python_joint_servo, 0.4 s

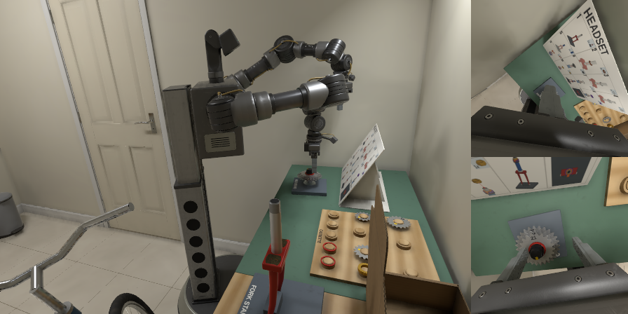R joints 97 0 -110 98 -70 4 26, 460 -9 891, 1 -1 -100, -31 -95 0, 87. L joints 124 2 -131 63 -70 48 -16, 630 141 1124, 0 0 -100, 30 -95 1, 0. Torso joints 734. Base. Camera 78 -1183 1390, 2 94 -33, 100 -5 -8
right.servo_j([1.698, -0.006, -1.920, 1.713, -1.214, 0.073, 0.455])
right.gripper.move(0.087)
left.servo_j([2.162, 0.033, -2.291, 1.096, -1.230, 0.830, -0.276])
left.gripper.move(0.000)
torso.move(0.734)
base.move(0.000, 0.000, 0.000)

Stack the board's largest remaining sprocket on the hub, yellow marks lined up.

right.servo_j([1.761, 0.262, -1.943, 1.873, -1.212, 0.079, 0.296])
left.servo_j([2.162, 0.034, -2.290, 1.098, -1.230, 0.829, -0.275])
